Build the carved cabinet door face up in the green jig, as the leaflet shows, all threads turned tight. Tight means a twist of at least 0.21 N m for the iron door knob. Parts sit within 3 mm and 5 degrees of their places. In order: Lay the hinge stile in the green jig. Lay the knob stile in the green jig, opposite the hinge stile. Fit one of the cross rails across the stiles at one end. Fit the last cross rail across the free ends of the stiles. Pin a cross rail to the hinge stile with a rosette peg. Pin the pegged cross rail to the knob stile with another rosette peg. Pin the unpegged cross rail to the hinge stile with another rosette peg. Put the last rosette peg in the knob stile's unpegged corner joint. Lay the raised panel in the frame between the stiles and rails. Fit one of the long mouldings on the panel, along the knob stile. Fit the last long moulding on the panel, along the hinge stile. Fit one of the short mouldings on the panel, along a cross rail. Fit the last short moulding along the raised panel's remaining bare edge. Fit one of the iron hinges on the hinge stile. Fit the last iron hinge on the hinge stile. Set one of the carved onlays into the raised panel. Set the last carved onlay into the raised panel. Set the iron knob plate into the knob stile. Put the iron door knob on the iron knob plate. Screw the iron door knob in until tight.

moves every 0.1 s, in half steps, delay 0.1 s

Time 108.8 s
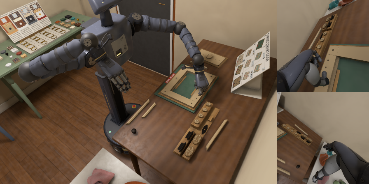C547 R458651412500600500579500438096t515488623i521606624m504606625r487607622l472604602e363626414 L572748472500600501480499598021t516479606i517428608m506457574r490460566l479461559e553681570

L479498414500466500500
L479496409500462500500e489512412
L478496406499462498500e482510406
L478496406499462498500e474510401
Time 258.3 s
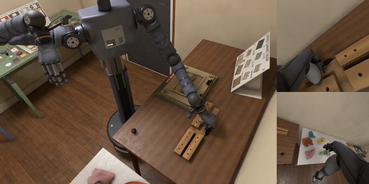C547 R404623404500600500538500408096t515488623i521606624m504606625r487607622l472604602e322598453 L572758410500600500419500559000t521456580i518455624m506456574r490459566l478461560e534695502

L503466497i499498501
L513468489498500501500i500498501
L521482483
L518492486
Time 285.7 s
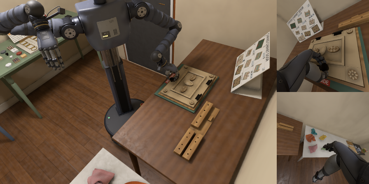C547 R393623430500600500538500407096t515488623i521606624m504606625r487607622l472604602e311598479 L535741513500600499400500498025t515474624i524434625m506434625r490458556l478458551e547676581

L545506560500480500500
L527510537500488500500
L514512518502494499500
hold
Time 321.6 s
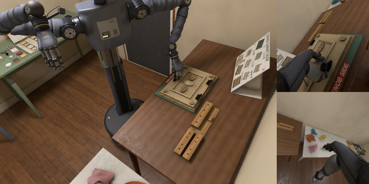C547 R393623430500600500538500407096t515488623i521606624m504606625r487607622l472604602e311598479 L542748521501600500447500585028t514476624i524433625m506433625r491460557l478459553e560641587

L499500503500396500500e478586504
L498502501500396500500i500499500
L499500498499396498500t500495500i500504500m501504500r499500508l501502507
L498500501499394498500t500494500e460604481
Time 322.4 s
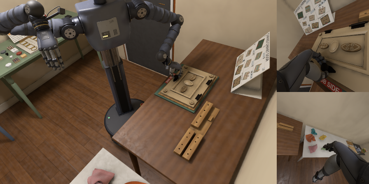C547 R393623430500600500538500407096t515488623i521606624m504606625r487607622l472604602e311598479 L542748522501600501401501490026t515474625i524432625m506433625r490460566l479461560e550669585

L502500499500588500500t501492498i500505499m500504498l501500497
L502500499500602500500t501492498r500500497l501500497
L501500497501604502500r500500497l501499497
L499500498501604502500t500490498i499504499m500504499
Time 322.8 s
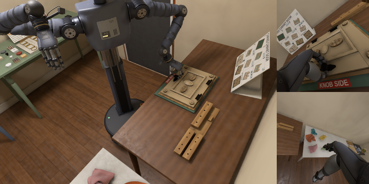C547 R393623430500600500538500407096t515488623i521606624m504606625r487607622l472604602e311598479 L542748522501600501417501556025t516474624i524433625m506434625r490460562l479461556e557651588

L499500498501604502500t501489498i499505499r500499497l500500498
L499498498500604500500t501488497m500505499r500499497l500500498
L499498498501594502500t501491498i499504499m500503499r500500498
L498500501501548502500t500497500i500501500m500501500r500500501l501500500
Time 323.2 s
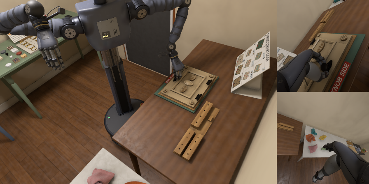C547 R393623430500600500538500407096t515488623i521606624m504606625r487607622l472604602e311598479 L542748522502600501477500597025t516474624i524433625m506434625r490459558l479460553e561635586

L497500499499490503500t500501500i500499500m500499500l500500501
L497500499498438501500t499502500i500498500m500497500r500500502
L497500499498404501500t500503500i500497500m500497500l500500501
L498500501500388500500
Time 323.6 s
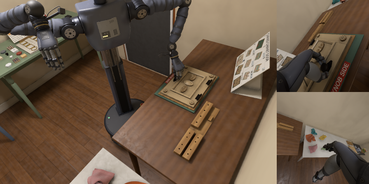C547 R393623430500600500538500407096t515488623i521606624m504606625r487607622l472604602e311598479 L542748521501600500446500584030t515477625i524431625m506432625r490460560l478460554e560641587

L501500502500384500500
L499502503500386500500i500499500m500499500r500500502l501500502e466608496
L499502503501386497500t500494500i500504500m500504500r500500506l500501505
L498500501502386499500t500493500i500505500m500505500
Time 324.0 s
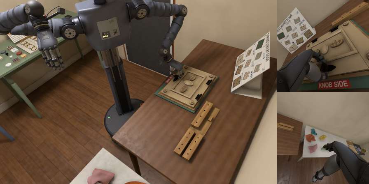C547 R393623430500600500538500407096t515488623i521606624m504606625r487607622l472604602e311598479 L542748522501600500401501517031t515477625i524430625m506431625r490460563l479461557e553662587

L496500501500394500500t500496500i500505500l500500503e455598473
L496500501502446499500t501499499i500505500m500501500
L498500501502506499500t501493499i499502500m500503499
L500502500502560499500t501489498i499504499m500505498r500500497l500500498
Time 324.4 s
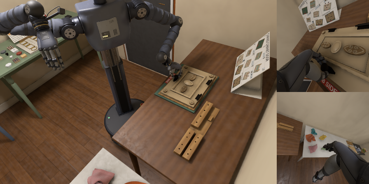C547 R393623430500600500538500407096t515488623i521606624m504606625r487607622l472604602e311598479 L542748522501600501402501478026t515475625i524434626m506433626r490460566l479461560e548672584

L500500500503594501500t501485497i499506498m500507498l501500497
L500500500503610501500m500506498r500500497
L500500500501612502500r500500497l501499497
L500500500501612502500r500500497
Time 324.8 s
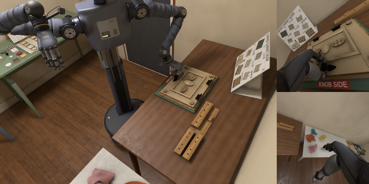C547 R393623430500600500538500407096t515488623i521606624m504606625r487607622l472604602e311598479 L542748522501600501413501550025t515474625i524434626m506434626r490460563l479461557e556653587

L499500498501612502500r500500497l500500498
L499500498501614502500r500500497l500500498
L499500498501604502500t500490497i499504498m500505498
L500500500501552502500t500496499i500501499m500502499r500500501l500499500
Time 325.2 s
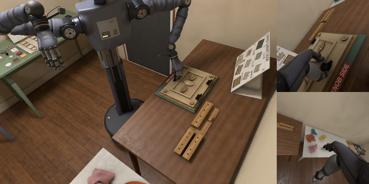C547 R393623430500600500538500407096t515488623i521606624m504606625r487607622l472604602e311598479 L542748522502600501476499597025t515474625i524434625m506434625r490460559l479460554e561636586

L500500500498492501500t500501500i500499500m500499500l500500501
L499498498498438501500t500502500i500498500m500498500
L500498500498404501500t500503500i500496500m500496500
L498500501497390499500t501503500i500496500m500495500
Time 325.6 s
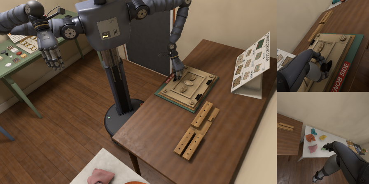C547 R393623430500600500538500407096t515488623i521606624m504606625r487607622l472604602e311598479 L542748521501600500446500584030t515477625i524432625m506432625r490460561l479460555e560641587

L499502503499386498500t501503500
L501502502500386500500t500501500m500499500r500500502l500500502e468606495
L498500501500386500500t500493499i500504500m500505500r500500505l500501505
L497500499502386499500
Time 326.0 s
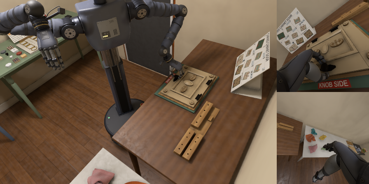C547 R393623430500600500538500407096t515488623i521606624m504606625r487607622l472604602e311598479 L542748522501600499402501517033t515478625i524430625m506430625r490460563l478461557e553661587

L498500501502396499500i500505500m500505500
L498500501502446499500t500501500i500504500m500505500
L498500501502506499500t501497500i499501500m500502499e506494498
L500502500502560499500t501492498i499503499m500504498r500500498l501499498e532444511
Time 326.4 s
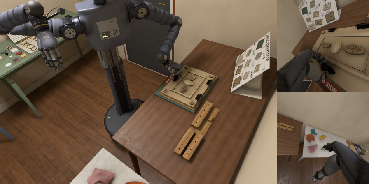C547 R393623430500600500538500407096t515488623i521606624m504606625r487607622l472604602e311598479 L542748522501600501402501478027t515475624i524433626m506434626r490460566l478461560e548672584

L500500500500594500500t501489498i499504499m500504498r500500497
L500500500501610502500t500492498i500503499m500503499l501499497
L500500500501612502500t500491498i499504499m500504499r500500497
L501500497501612502500t500490498r500500497l500500498
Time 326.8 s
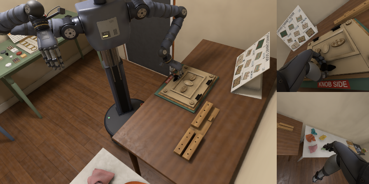C547 R393623430500600500538500407096t515488623i521606624m504606625r487607622l472604602e311598479 L542748522501600501413501550025t516474624i524433625m506433625r490460563l479460557e557652587

L501500497501614502500t500489497i499505499m500505498l500500498
L499498498500614500500r500500497l500500498
L499498498500604500500l500499498
L500500500501566502500t498489498r500499497l500499498
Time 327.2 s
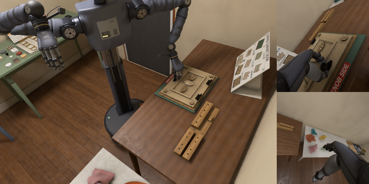C547 R393623430500600500538500407096t515488623i521606624m504606625r487607622l472604602e311598479 L542748522502600501476500597025t517474624i523433625m506434625r491460559l479460554e561636586

L500500500501526502500
Lt495489497l500499498
Lr499499498
L500500500500498500500t496492498i500504499m500503499r499499499
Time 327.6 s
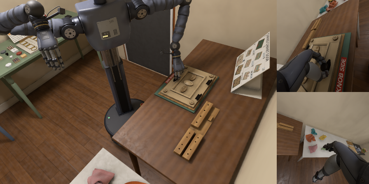C547 R393623430500600500538500407096t515488623i521606624m504606625r487607622l472604602e311598479 L542748522501600501488499599025t517473624i523433625m506434625r490459557l478458552e561634585

L500500500500486500500t499497500i500501500m500501500r500500501l500500501
L499500498500468500500t500501500i500499500m500499500
L500500500498440501500t501502500i500498500m500498500l500501501
L500500500497416499500t501503500i500496500m500497500
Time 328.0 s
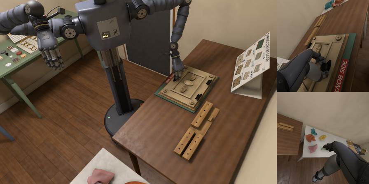C547 R393623430500600500538500407096t515488623i521606624m504606625r487607622l472604602e311598479 L542748522501600500464500593028t517476625i523432625m506433625r490459558l478459553e560637586

L500500500499404498500t501503500i500495500m500496500
L500500500500402500500t499504500m500495500r500501503l500500502
L501500502500402500500t498503500r500501504
L498500501500408500500t498501500i500499500l501502503
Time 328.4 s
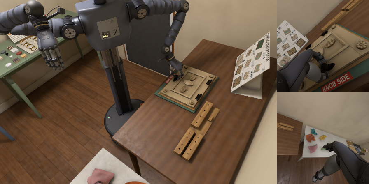C547 R393623430500600500538500407096t515488623i521606624m504606625r487607622l472604602e311598479 L542748522500600500412500548037t517480625i524427625m506427625r491460560l478459554e556652588

L498500501502440499500l501502503
Lm501500500r500500502l501501504
L502500499501496497500
Lr500500502l500500502
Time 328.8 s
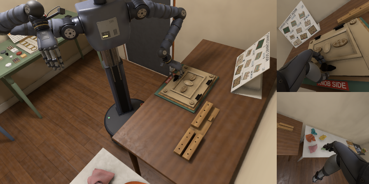C547 R393623430500600500538500407096t515488623i521606624m504606625r487607622l472604602e311598479 L542748522501600501403501523038t516480625i524427625m506427625r491460563l479461558e553661587

Lr500500502l500500501
Lt499498500r500500502
L501500502498500501500t500494499i500503500m500502500
L501502502499500503500t500496500m500503500
Lt500495500i500505500m500505500
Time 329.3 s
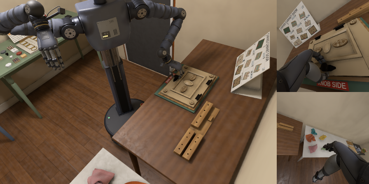C547 R393623430500600500538500407096t515488623i521606624m504606625r487607622l472604602e311598479 L542748522501600500403501523033t515476624i524428625m507428625r491460565l479461559e554660587

L502500499i500505500m500504500
Lt500496500i500505500m500505500
Lt500501500i500500499m500505500
Lm500502500
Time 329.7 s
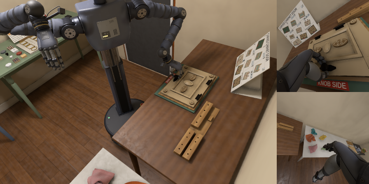C547 R393623430500600500538500407096t515488623i521606624m504606625r487607622l472604602e311598479 L542748522500600500403500523027t515475625i524432626m507433625r491460565l479461559e554660587

Lt501487496i499507498m499504498r499500499l500500499
Lt502474492i499512497m499508496r500500497l500500497
Lt501478494i499510498m499507497l501500497
Lt502479494i499510498m500507497r500500497
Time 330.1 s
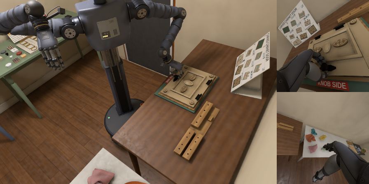C547 R393623430500600500538500407096t515488623i521606624m504606625r487607622l472604602e311598479 L542748522500600500403500523024t515473624i524433625m506434625r490460563l479461557e554660587

Lt502477493i498511497m500508497r500500497l501499498
Li498512497l500500498
Lm500509497r500500497l500500498
Lt502476492r500500497l500500498
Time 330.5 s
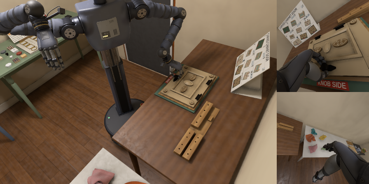C547 R393623430500600500538500407096t515488623i521606624m504606625r487607622l472604602e311598479 L542748522500600500403500523024t515473624i524434625m506435625r490460560l479460555e554660587

Lt502475492i498513497l500499498
Lt502474491i498513496m500509496r500499498l500499498
L500500500500504500500l500499498
L500500500500520500500t502473491i499514496m500510496
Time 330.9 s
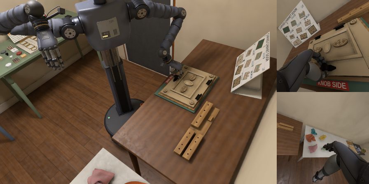C547 R393623430500600500538500407096t515488623i521606624m504606625r487607622l472604602e311598479 L542748522500600500403500524023t515473624i523434625m506435625r491459557l479459552e554660587

L500500500500538500500t503472490r499499499l500499499
L500500500500548500500t502469488i498516495m500512495
L500500500500552500500m500511495r499499499
L499500498501552502500r500498499
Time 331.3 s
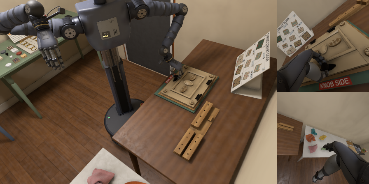C547 R393623430500600500538500407096t515488623i521606624m504606625r487607622l472604602e311598479 L542748522501600500415500553023t518473624i524433625m506436624r490458556l478458551e557651588

L499500498501548502500t499470488i498517494
L499500498500530500500
L497500499t496470488m500510496
hold
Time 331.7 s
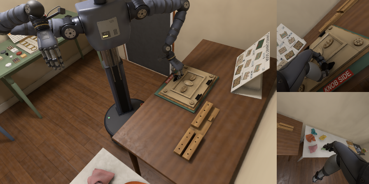C547 R393623430500600500538500407096t515488623i521606624m504606625r487607622l472604602e311598479 L542748522501600500429500570023t520472624i523433625m506436624r490457556l478458551e558645588

hold
Lt494471488
hold
Lt493471488
hold
L499500498500500500500t497478493i499514496m500508497
L499500498500488500500t498492498i500505499m500503499
L499500498500472500500t500501500i500499500m500499500
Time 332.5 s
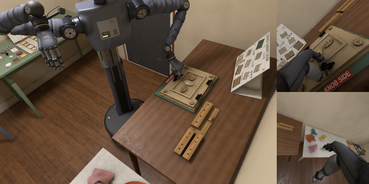C547 R393623430500600500538500407096t515488623i521606624m504606625r487607622l472604602e311598479 L542748522501600500426500567023t519473624i524433625m506435624r490457556l478458551e558646588

L499500498498454501500t500502500i499497500m500498500
L499500498500442500500t501502500i499496500m500497500e487552494
L500500500500436500500t501503500i500495500m500496500
L500500500500440500500t499506500m500494500r500502504l500502504
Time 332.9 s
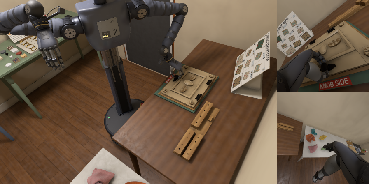C547 R393623430500600500538500407096t515488623i521606624m504606625r487607622l472604602e311598479 L542748522500600499406500535031t519476624i524429625m506432625r490457556l478458551e555656587

L499502503502462499500t497504500i500498500r500501504l500501503
L501500502502486499500t497502500r500502507l501502506
Lt497500500m501499501r500500504
Lr500500503l500500503
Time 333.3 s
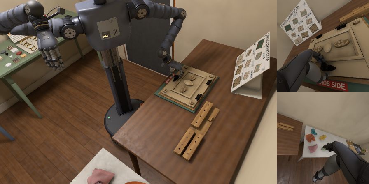C547 R393623430500600500538500407096t515488623i521606624m504606625r487607622l472604602e311598479 L542748522500600500402500518038t516480624i524427625m506427625r490459562l479461557e554661586

Lt499499500m500499500r500501504l500500503
Lt500494499i500502500m500502499r500501502l500500502
L502500499t500497500i500503500m500504500r500501502
Lt500496500i500505500m500504500
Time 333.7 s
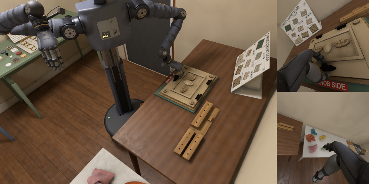C547 R393623430500600500538500407096t515488623i521606624m504606625r487607622l472604602e311598479 L542748522500600500402500518033t515476624i524428625m506428625r490460565l478461559e554661586

Lt500497500i500505500m500504500
Lt500499500i500505500m500505500
Lt500501500i500505500
Li500501500m500504500
